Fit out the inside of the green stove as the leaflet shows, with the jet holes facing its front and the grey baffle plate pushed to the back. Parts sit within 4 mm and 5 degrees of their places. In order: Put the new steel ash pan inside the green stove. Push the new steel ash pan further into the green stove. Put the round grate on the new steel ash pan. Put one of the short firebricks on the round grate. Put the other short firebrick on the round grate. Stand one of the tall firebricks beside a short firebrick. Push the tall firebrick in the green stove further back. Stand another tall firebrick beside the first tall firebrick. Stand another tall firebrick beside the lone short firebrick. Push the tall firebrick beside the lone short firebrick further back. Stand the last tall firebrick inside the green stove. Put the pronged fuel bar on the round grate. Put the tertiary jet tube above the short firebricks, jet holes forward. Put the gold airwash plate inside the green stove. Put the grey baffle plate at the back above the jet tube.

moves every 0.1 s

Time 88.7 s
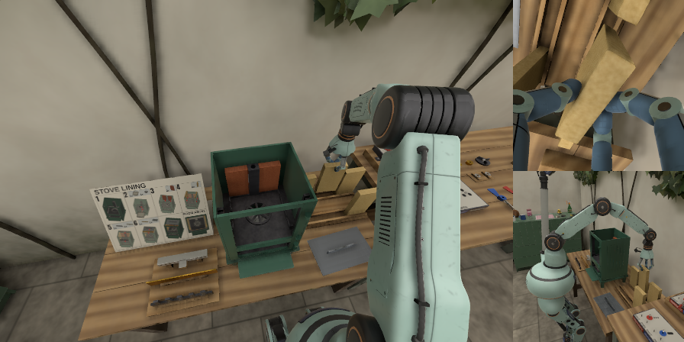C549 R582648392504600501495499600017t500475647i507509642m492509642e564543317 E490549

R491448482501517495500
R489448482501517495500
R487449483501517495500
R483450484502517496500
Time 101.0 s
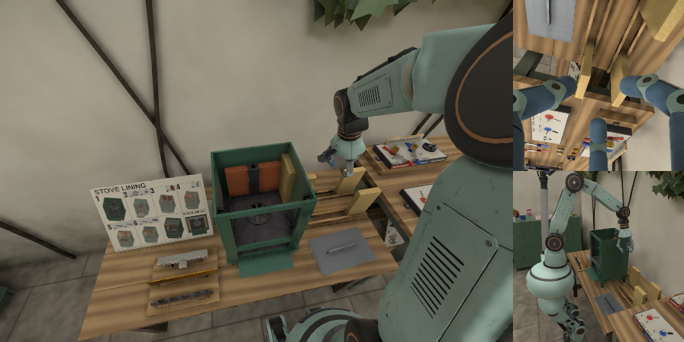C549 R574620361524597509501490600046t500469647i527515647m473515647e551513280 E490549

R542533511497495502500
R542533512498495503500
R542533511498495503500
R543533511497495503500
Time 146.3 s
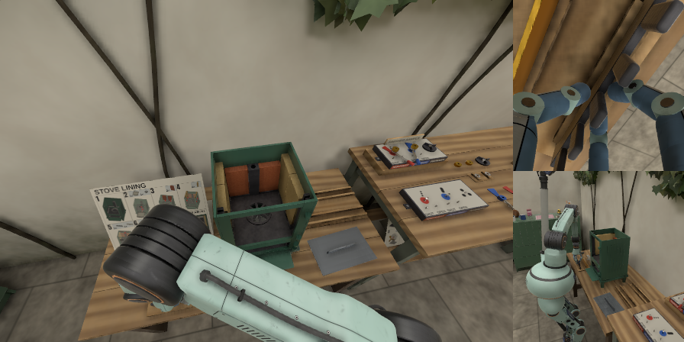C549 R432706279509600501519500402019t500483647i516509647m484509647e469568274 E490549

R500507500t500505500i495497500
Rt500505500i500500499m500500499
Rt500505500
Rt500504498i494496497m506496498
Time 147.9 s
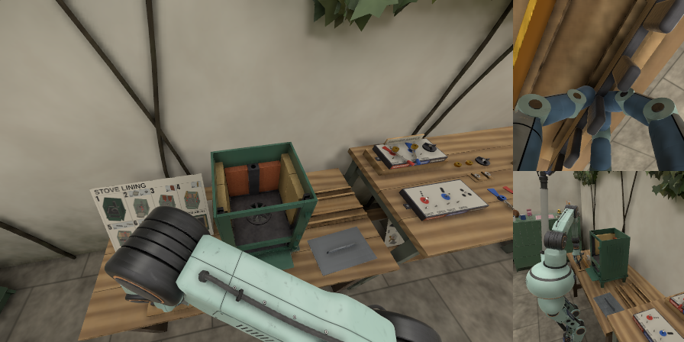C549 R432708279508600501519500402003t500489646i505507643m494507643e468569274 E490549

hold
R500491500
R500482500
R501471501
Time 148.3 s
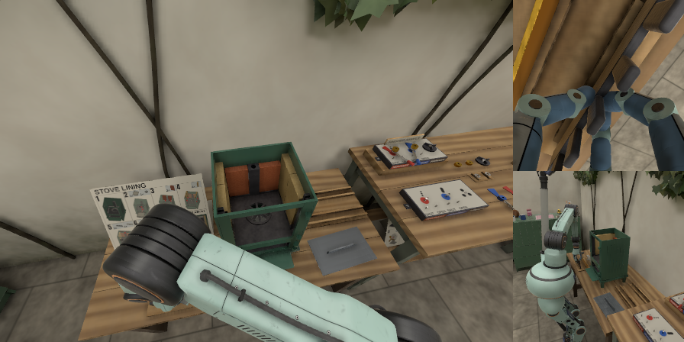C549 R432704279508600502519500402003t500489646i505507643m494507643e469566274 E490549

R504460502499500499500
R507450505497500498500
R510446507497499498500
R512445508497499498500
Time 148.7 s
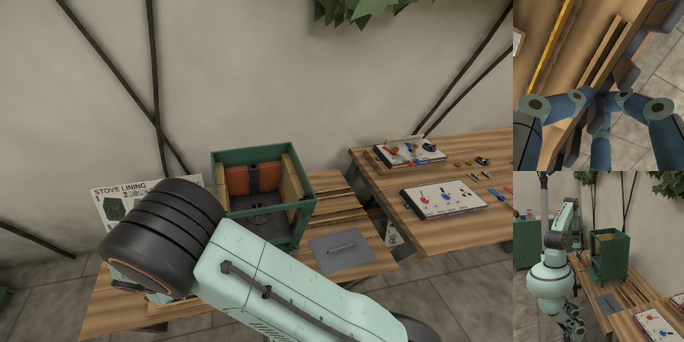C549 R434688280510600499519497402003t500489646i505507643m494507643e477551274 E490549

R513445509496499497500
R514445510496499497500
R515445510496499497500
R516446510496499498500
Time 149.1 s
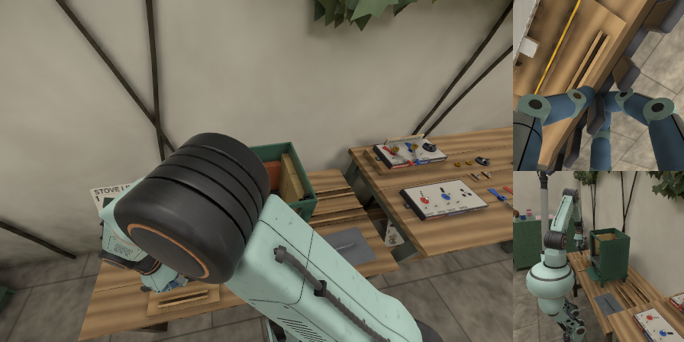C549 R441661284513599494520491403003t500489646i505507643m494507643e490536274 E490549

R517447511496500498500
R518446511496500498500
R520448511496499498500
R523449512495499498500
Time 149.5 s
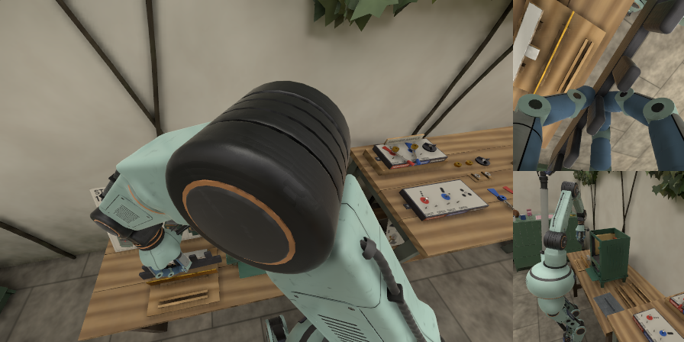C549 R449639289515598488521485403003t500488646i505507643m494506643e504524273 E490549

R525451513495500499500
R528452513496501500500
R531455513496501500500
R533456514496500499500
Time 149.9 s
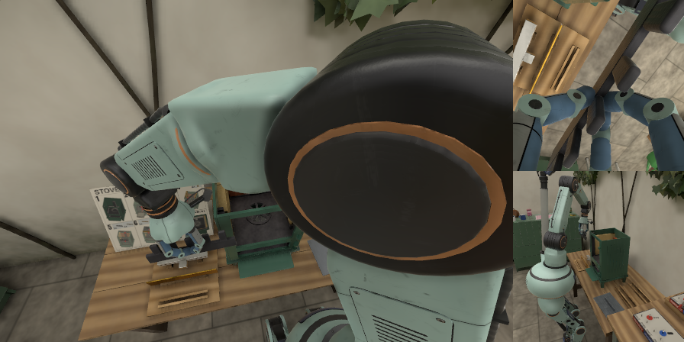C549 R461618294515597481520478404003t500488646i505507643m494506643e519516271 E490549

R535459515496500499500
R537464519496501500500
R540469524497501500500
R542476529497500500500
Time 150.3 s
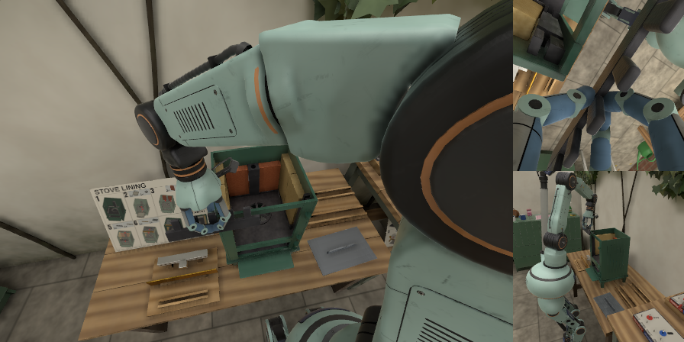C549 R477603302514596476520473406003t500488646i505506643m494506643e532511268 E490549

R543482533497500500500
R543489537497501500500
R542494537497501499500
R537504532497501499500
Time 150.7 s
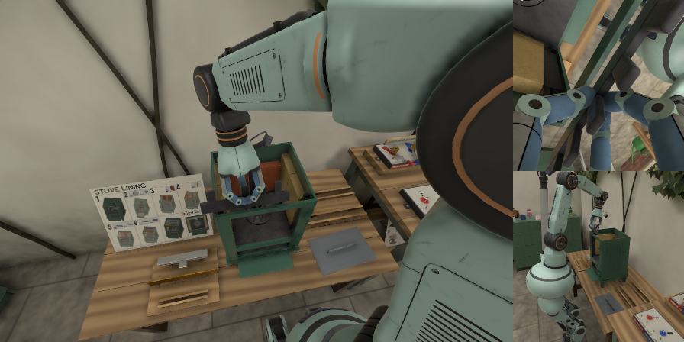C549 R495598317513595471519469407003t500488646i505506643m494506643e537511270 E490549

R531511525497501499500
R520515515
R509515506499500499500
R503509501499500499500
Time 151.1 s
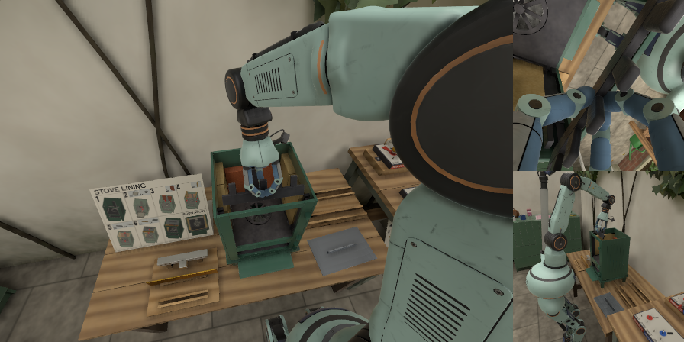C549 R504603324514594467518465408003t500488646i505506643m494506643e537512275 E490549

hold
hold
hold
R500505499
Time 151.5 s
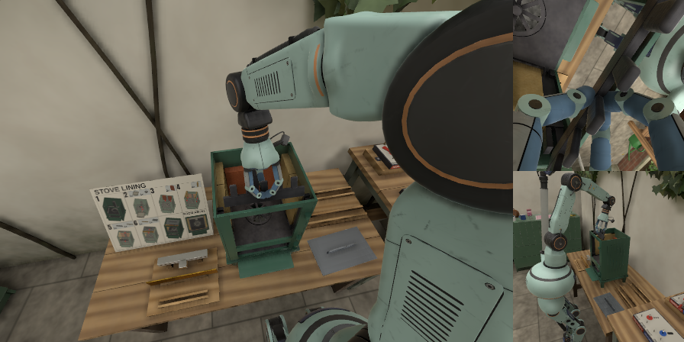C549 R505605324514593467517465408003t500488646i505506643m494506643e537513276 E490549

R500513499500499499500
R500522498
R500528497500499500500
R500532497501499500500
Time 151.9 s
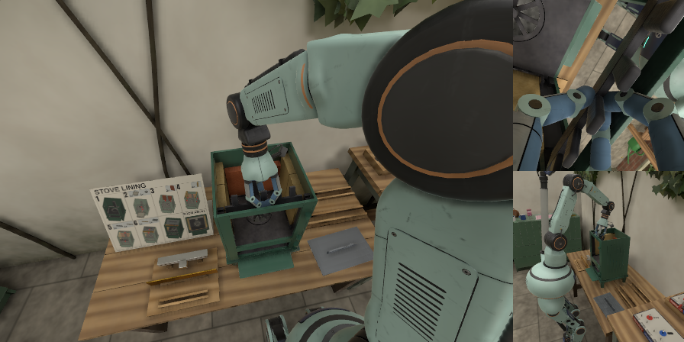C549 R505616323516593467518464408003t500488646i505506643m494506643e535514279 E490549

R501535498
R501540498502500500500
R500543499503500501500
R500544498505500501500
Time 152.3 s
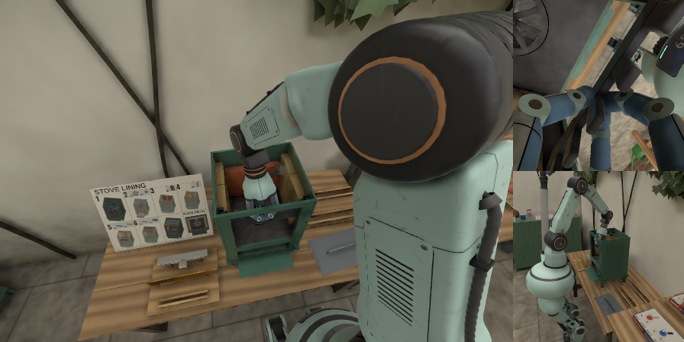C549 R505635322515594470519467407003t500488646i505506643m494506643e531518285 E490549

R501541498508500502500
R500535498511500502500
R500528498512500502500
R500522498510500502500
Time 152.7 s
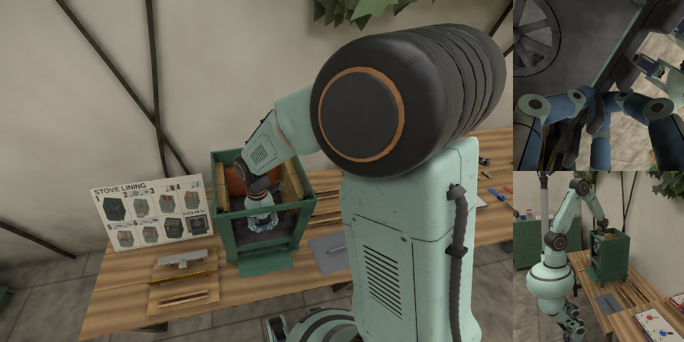C549 R505649322513598483519480404003t500488646i505506643m494506643e528520288 E490549

R500515499507500502500
R500512499504500501500
R500511499503500501500
R500512499
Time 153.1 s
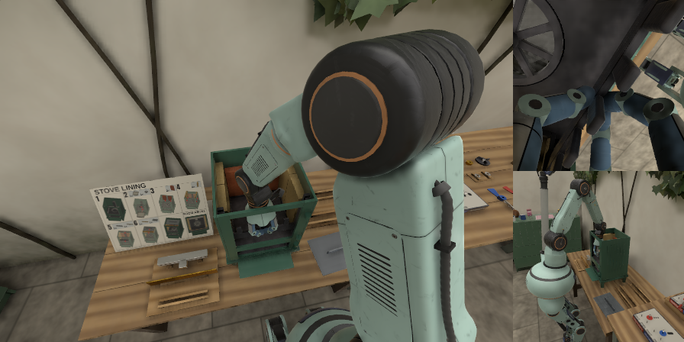C549 R505656322511599490520488403003t500488646i505507643m494506643e527521289 E490549

R501513499
R501513500
R500511500
R500507500
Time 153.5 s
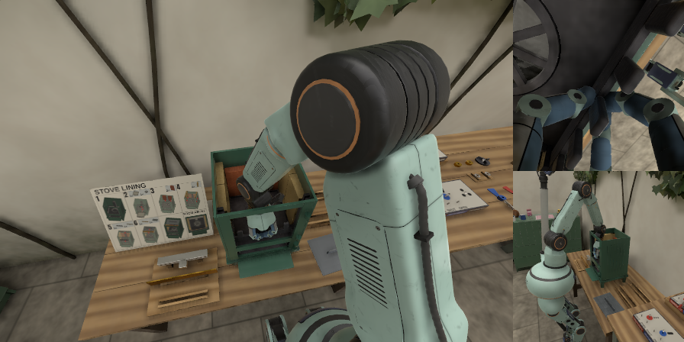C549 R505662321511599491520489403003t500489646i505507643m495507643e525524293 E490549

hold
hold
R500499500
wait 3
R500499500500500500500
hold
Rm521484481
Ri479483481
R500498500500500500500i480483481m520484481
Rm519484481
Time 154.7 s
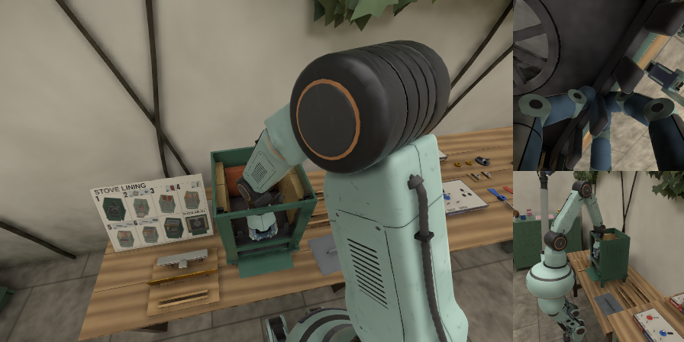C549 R505662321511599491520489403003t500489646i505507643m494507643e525524292 E490549

R500499500i481483481
Rm518484481
R500500500t500519489i486486486m514487486
Rt500508496i497494495m503495495
R499501501499500499500t500499500i505500501m495500501
Rt500497500i507501501m493501501
Rt500495500i509502501m492501501
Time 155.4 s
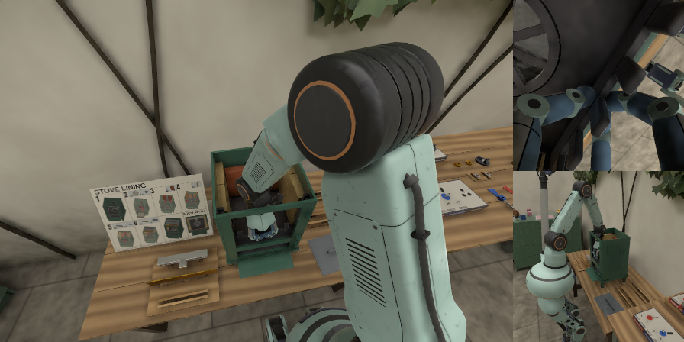C549 R505662321511599491520489403009t500487646i508509643m491509643e524525293 E490549

Rt500493500i511501502m490502502
Ri510501503m490502503
Ri508501503m492502503
Ri506500503m496501502
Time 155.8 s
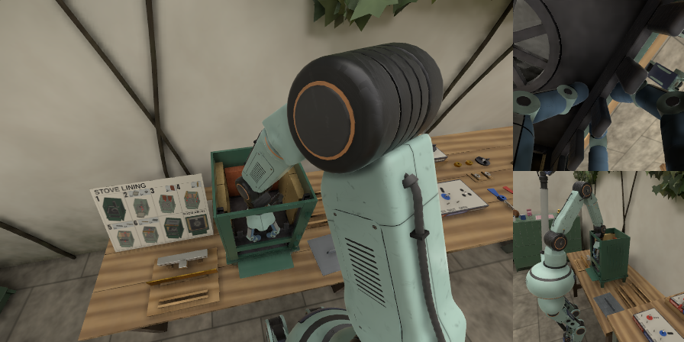C549 R505662321511599491520488403026t500480646i519511646m480511646e524525293 E490549

Ri503500502m501499501
Ri500499501
Ri498499500m503499500
Ri497498500
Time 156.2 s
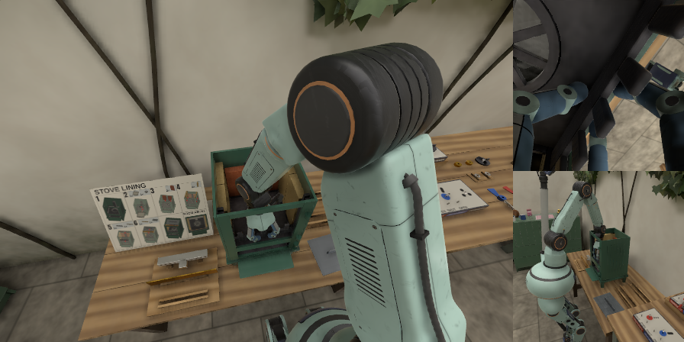C549 R505662321511599491520488403027t500480646i520511648m481510647e524525293 E490549

Ri497499499
Ri497499499
Ri496499499m501500500
Ri497499499
Ri499499499
R501501500
hold
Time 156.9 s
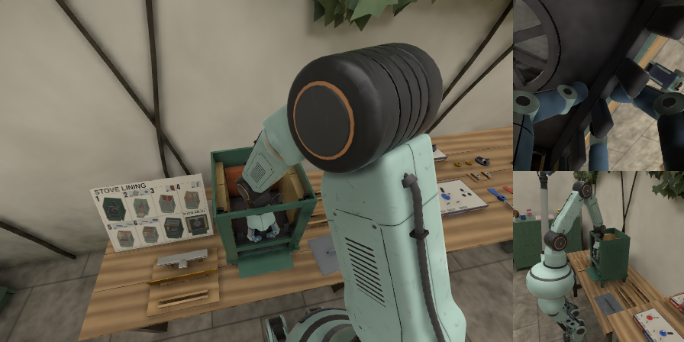C549 R506662321511599490520488403024t500480646i517510646m482510647e524525293 E490549

R500500500
Ri501500500
hold
R500497501499500500500
R500490502498500500500
R499481503496500500500
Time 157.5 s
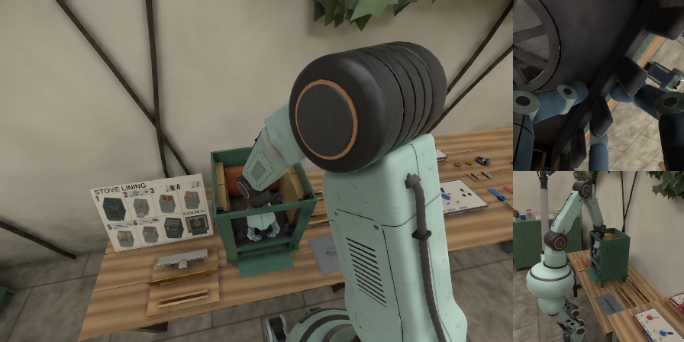C549 R505660322512599489520487403024t500480646i518511646m482510647e525524292 E490549

R499470506494500499500
R498463514494500499500
R495459524
R493459529t500488501i510506500m490505500
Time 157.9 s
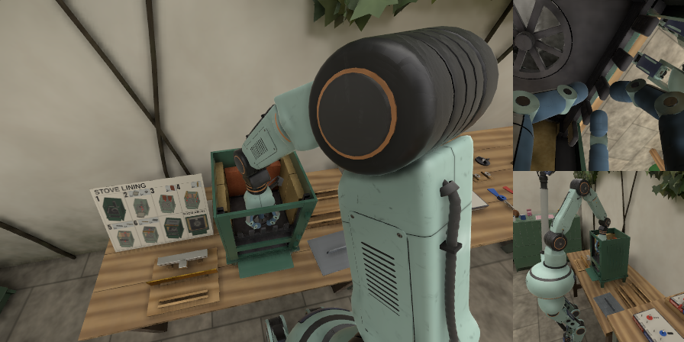C549 R504645327512598482520480404024t500480646i518510646m482510647e529521289 E490549

R492460526t500486501i511507500m489506500
R489460519i510506500
R484456510501501500500
R479453503502501500500
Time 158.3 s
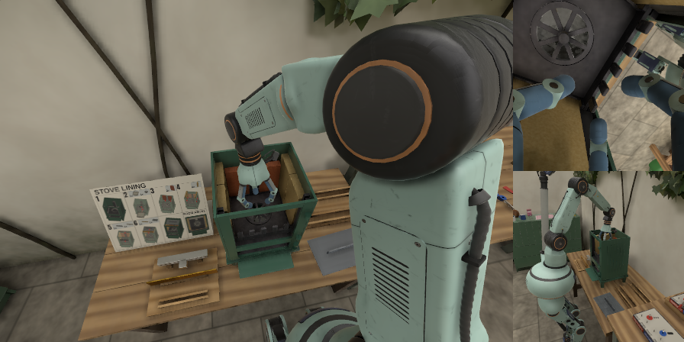C549 R499627336512598483519481404049t500467647i528516646m472516647e531518285 E490549

R474452498503501500500m499501500
R469455494502501500500
R464459491502501500500
R459468489502501501500
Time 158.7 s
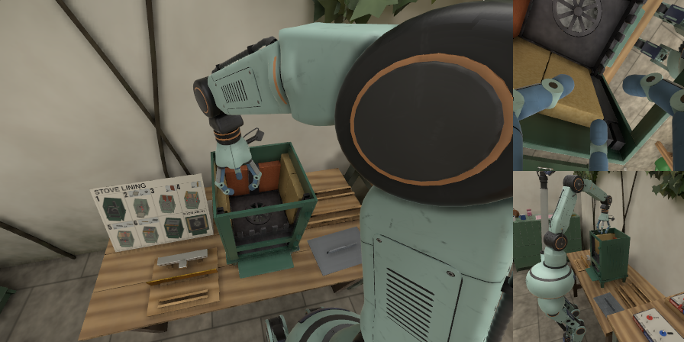C549 R486607333512598487518485403051t500466647i529517646m471517647e530515279 E490549

R453479486502501501500
R450491484
R449505484501501501500
R451517486502501502500
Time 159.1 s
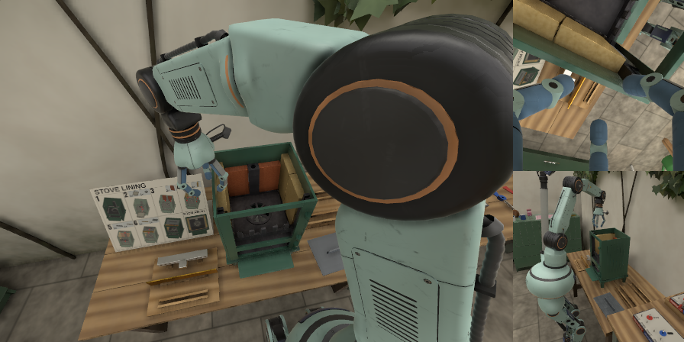C549 R465602327511599489517487402051t500466647i529517646m471517647e521518279 E490549

R455528487502500502500
R461537487502500502500
R467543489502500502500
R472547490502500502500
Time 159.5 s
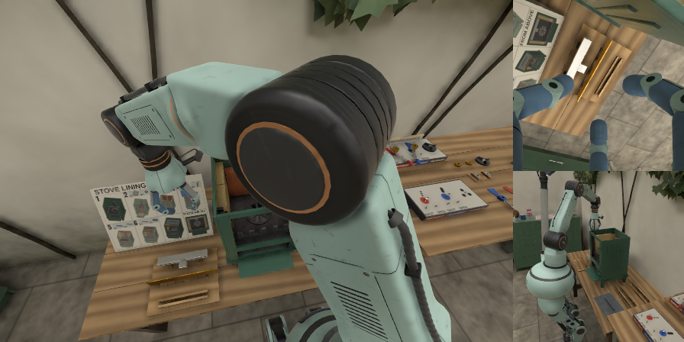C549 R447617321509599492517491402051t500466647i529517646m471517647e509525281 E490549

R476549491502500502500
R479551492502500502500
R481552492502500503500
R483553492
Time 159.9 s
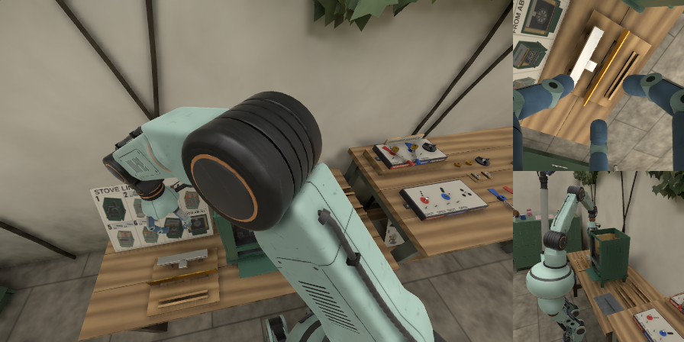C549 R437639317507600495517494402051t500466647i529517646m471517647e499533284 E490549

R485552493501500503500
R485553494502500503500
R487554494502500502500
R488554494502499502500
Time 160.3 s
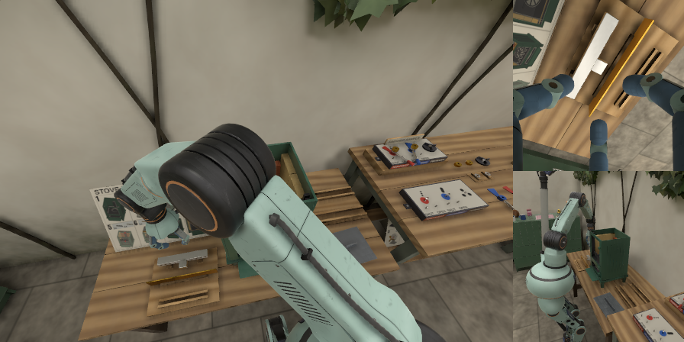C549 R431662315504600497517496402051t500466647i529517646m471517647e489545287 E490549

R489555494502499503500
R491551495502500503500
R494546496502500503500
R495537497
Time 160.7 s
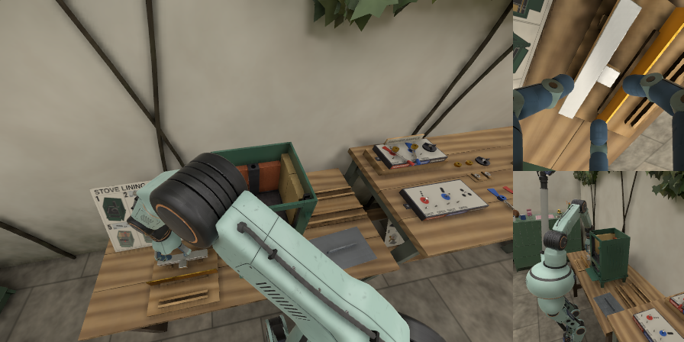C549 R427684312501600499518499402051t500466647i529517646m471517647e481559289 E490549

R497527498
R498516500501500501500
R500506500
hold
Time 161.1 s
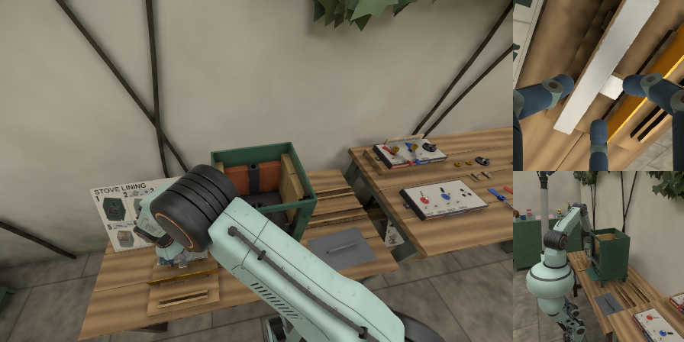C549 R426693312500600500518500402051t500466647i529517646m471517647e478564290 E490549

hold
hold
R500506500
R500513500
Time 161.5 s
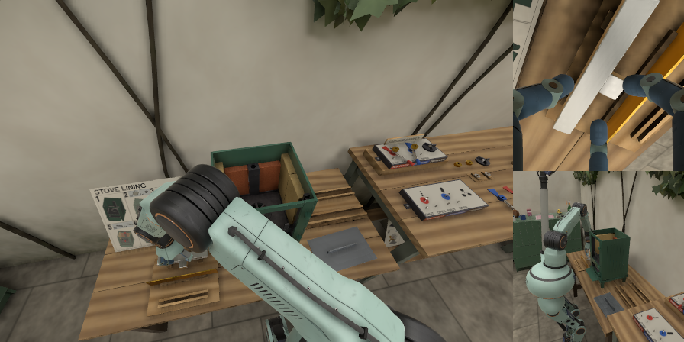C549 R426693312499600500518500402051t500466647i529517646m471517647e478565290 E490549

R500519500
R501522500t500507500i495497500m505497500
R500519500t500513500i490494500m511493500
R500514500t500513500i490494500
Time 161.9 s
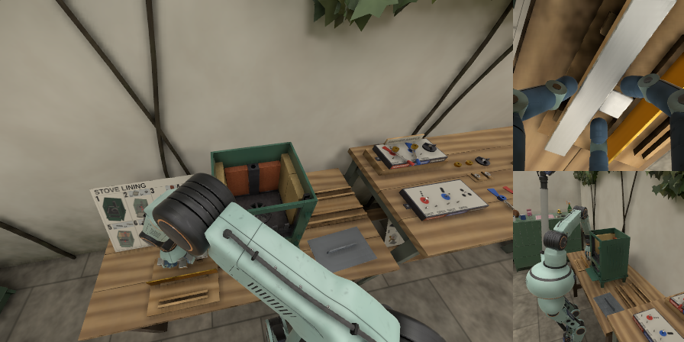C549 R426702312500600500518500402041t500472647i525515647m475515647e476571291 E490549

R500507500t500504500i490494500m507496500
R500503500t500511495i491493495m509493494
Rt500520489i480486487m521486486
Rt500528484i472482479m529481479
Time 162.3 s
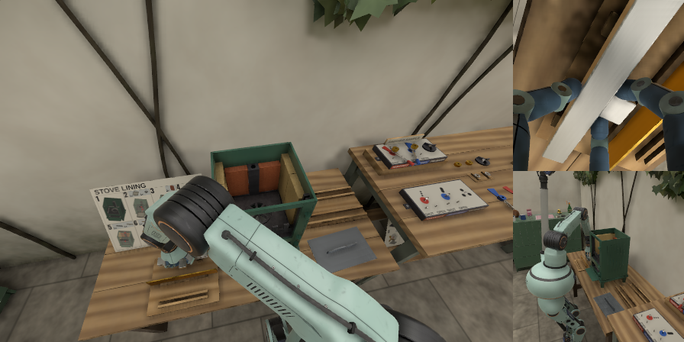C549 R426704312500600500518500402034t500474647i521513646m479513646e475573291 E490549

Ri473482481m528481481
Rt500526486i474482482m527481482
Rt500525487
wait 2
R500493500
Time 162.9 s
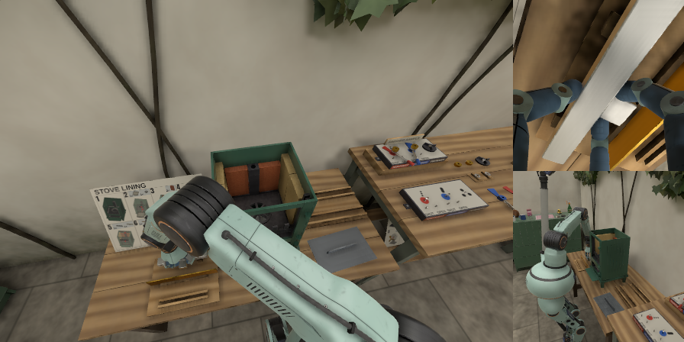C549 R426704312500600500518500402033t500475646i520513646m480513646e475573291 E490549

R500484500
R500472501
R501461502501500500500i475481482m526480482
R502452505502499499500
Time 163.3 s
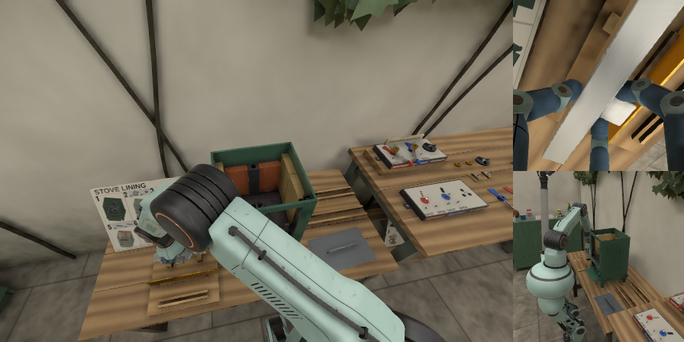C549 R426690313499600502518502402033t500475646i520513645m480513646e478564290 E490549

R503448507503499499500
R503446509503500499500
R503445510503500499500
R503445510503500499500
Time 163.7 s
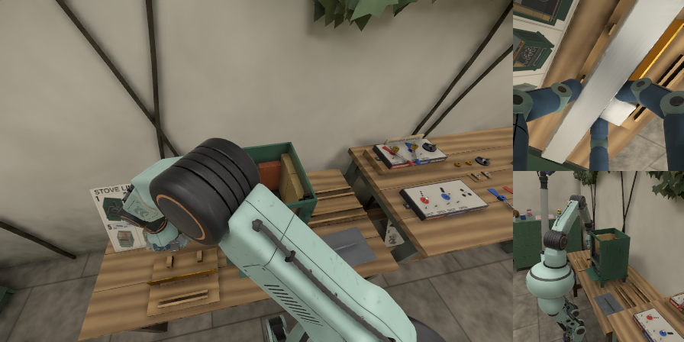C549 R427667317500600506519506402032t500475646i520513645m480513646e486549286 E490549

R504446511504499499500
R504445511504499499500i476480483m525480482
R504446511504500499500
R505447511503500499500
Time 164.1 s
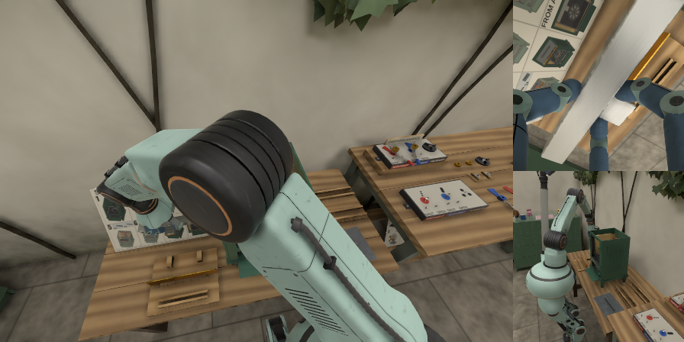C549 R429643322501599512520511403032t500474646i520512645m480512645e494537283 E490549

R506447511503500499500
R508446512504500499500
R509446512504500499500
R512448513504500499500
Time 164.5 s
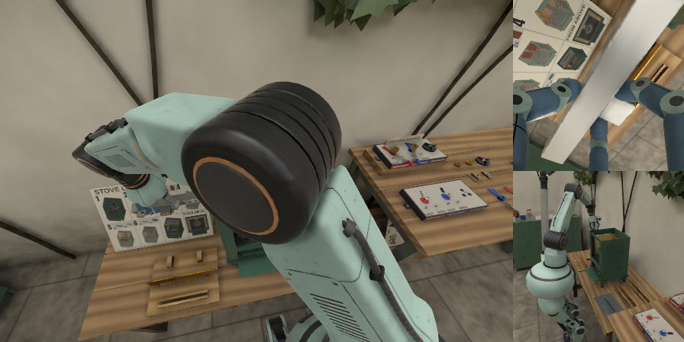C549 R433620327502598517520516403032t500474646i520512645m480512645e502528279 E490549

R515449514504499499500
R522454515504499500500
R530459517504500500500i477480483m524480483
R538469519503501501500
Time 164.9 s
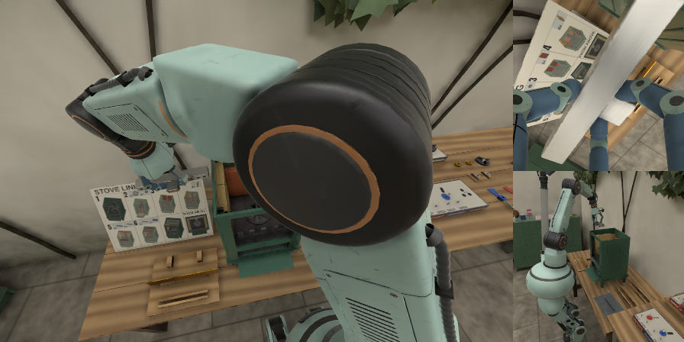C549 R444601334502597523520522405033t500474646i520512645m480512645e513520276 E490549

R544477521503501501500
R548485522503500502500
R549490522503500502500
R551495522503501502500
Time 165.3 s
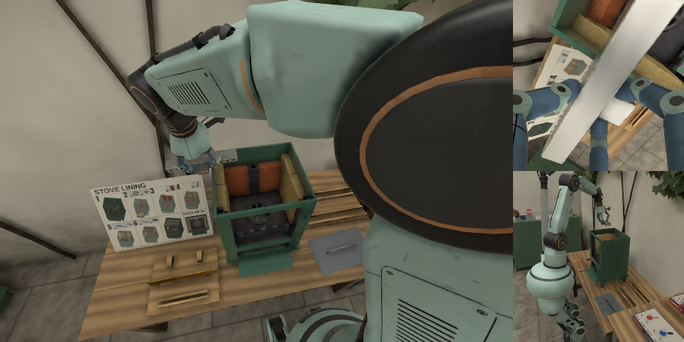C549 R465595344499596527519527406033t500474646i520512645m480512645e527514273 E490549

R551498521504501502500
R550502521504501503500
R549507521504501503500
R546516521506500502500i477480484m523480484
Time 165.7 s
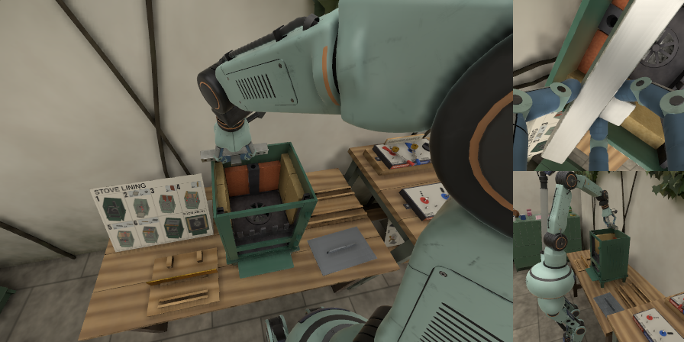C549 R486598354494594533516533407033t500474646i520512645m480512645e538510269 E490549

R541525519507500501500
R529531515507500501500
R517534511508500501500
R508528506507499502500
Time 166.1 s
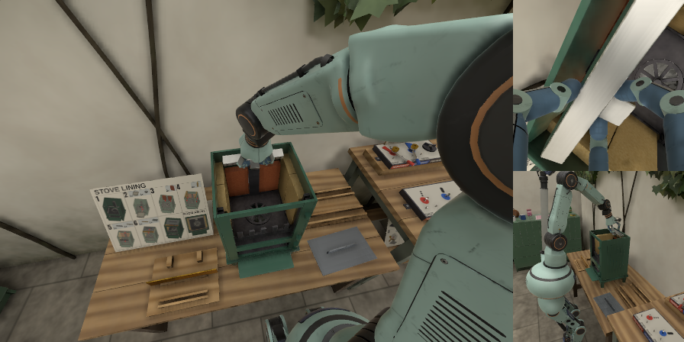C549 R498611360492590543516543411033t500474646i520512645m480512645e541510270 E490549

R503518503506499502500
R501508501
hold
Rt500527486i478480484m522479484
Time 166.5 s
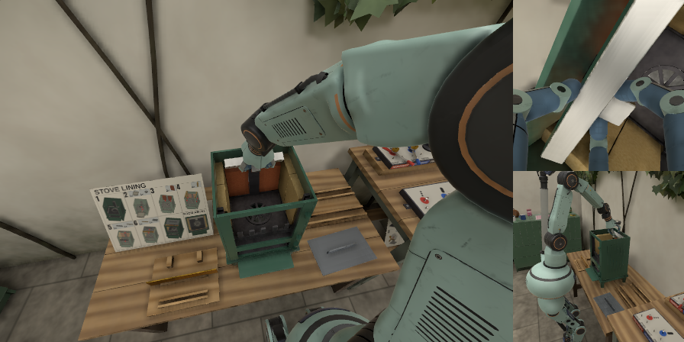C549 R498615361491588546516547413033t500474646i520512645m480512645e540510271 E490549

hold
R500501500
R499504501501500500500
R499508503502500500500
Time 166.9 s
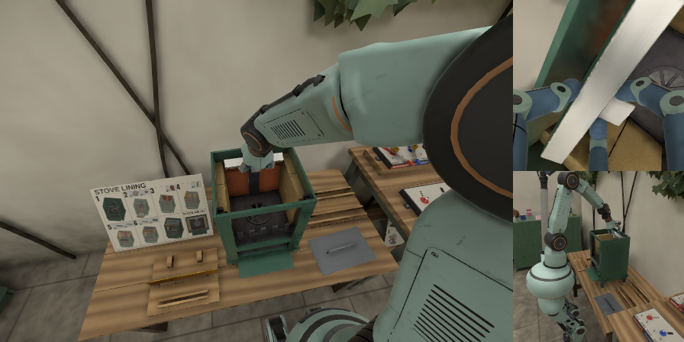C549 R498616362491588547516548414033t500474646i520512645m480512645e540510271 E490549

R499510503
R499510502501499500500
R499509501i479479485m522479485
R500509500
